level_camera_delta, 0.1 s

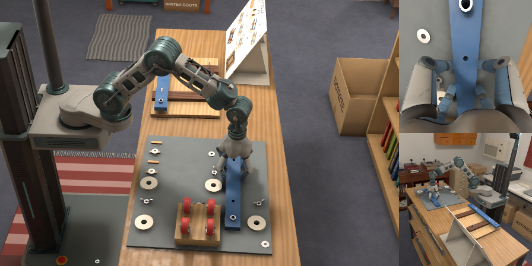R 147 1281 1249, 0 100 0, 66 0 -75, 66, tips 0 -42 157, 43 0 157, 0 44 157, -42 0 157. Base. Camera 1308, 2 67 75, 100 -2 0

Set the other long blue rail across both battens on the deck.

R500492500500500500485t500524491i464500485m500463484r536500484
